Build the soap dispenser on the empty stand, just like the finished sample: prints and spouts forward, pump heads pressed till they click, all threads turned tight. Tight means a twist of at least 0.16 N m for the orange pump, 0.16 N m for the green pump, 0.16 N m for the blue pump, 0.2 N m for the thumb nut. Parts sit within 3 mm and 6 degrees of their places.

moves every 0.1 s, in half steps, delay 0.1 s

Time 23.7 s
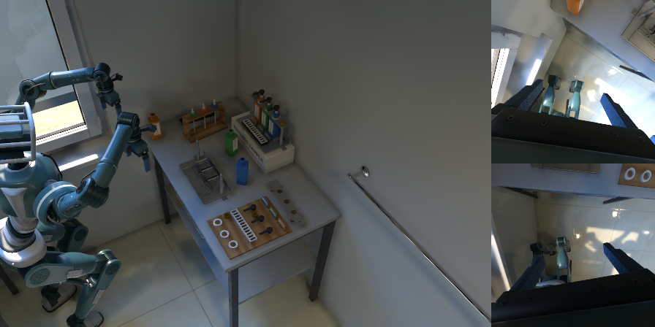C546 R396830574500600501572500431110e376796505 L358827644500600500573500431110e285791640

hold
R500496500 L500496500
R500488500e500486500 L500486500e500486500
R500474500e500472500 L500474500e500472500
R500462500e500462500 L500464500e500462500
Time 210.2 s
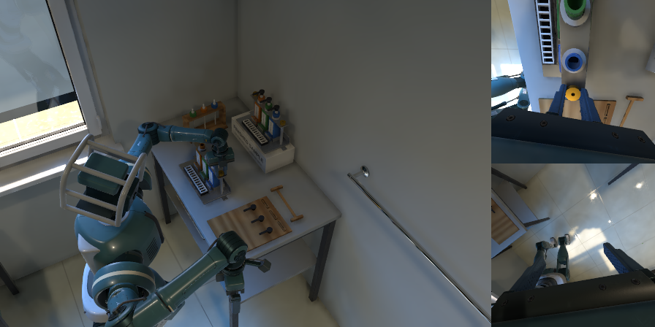C546 R493791413500600500515500401110e434757371 L477872598500600501600500509026e403826611

L502500498498610500500
L502500498500610500500
L502500498500610500500
L502500498500610500500
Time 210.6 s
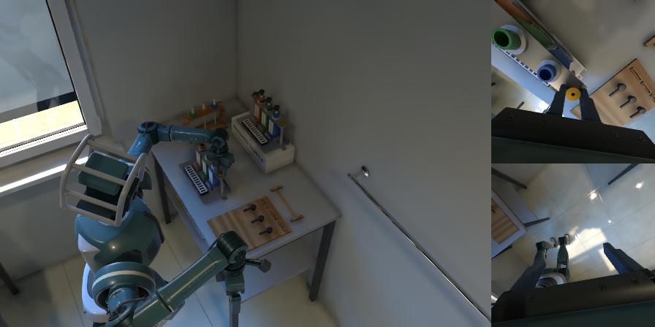C546 R493791413500600500515500401110e434757371 L477872598501600501581500441026e403825611

L502500498500606500500
L502500498500586500500
L500500498500562500510
L500500498500534500500
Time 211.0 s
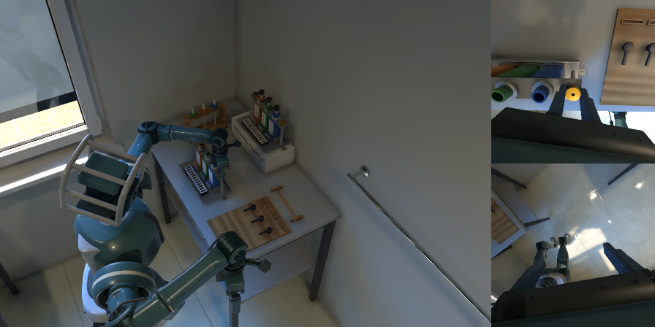C546 R493791413500600500515500401110e434757371 L477872598501600500519500402027e403825611

hold
hold
L500500500500496500500
L500500500500478500500
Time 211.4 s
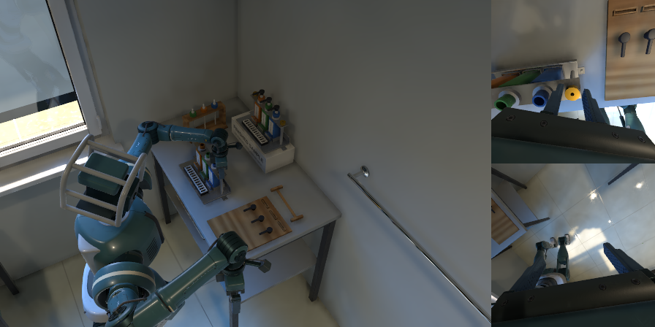C546 R493791413500600500515500401110e434757371 L477872598501600500515500401036e403825611

L500500500500452500500
L500502500500424500500
L500500500500402500500
L500500500500394500500
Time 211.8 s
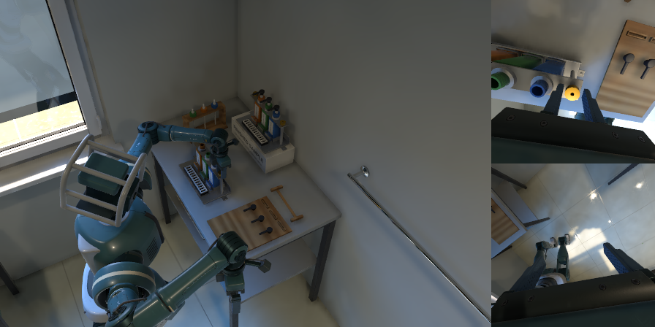C546 R493791413500600500515500401110e434757371 L477872598501600501563500423036e403825611

L500500500500392500500
L500500500500390500500
L500500500500390500500e500498500
L500500500500392500500
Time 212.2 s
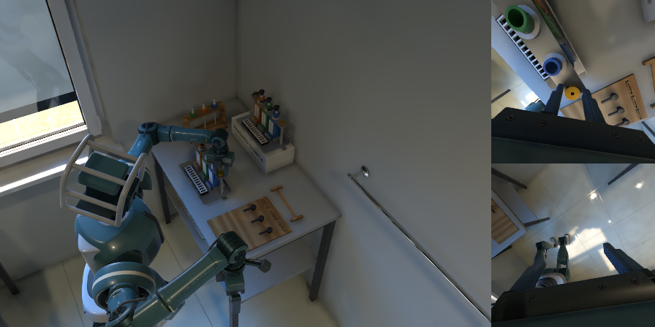C546 R493791413500600500515500401110e434757371 L477872598500600501599500483036e403826611

L500500500500390498500
L500500500500390498500
L500500500500390500500
L500500500500390500500
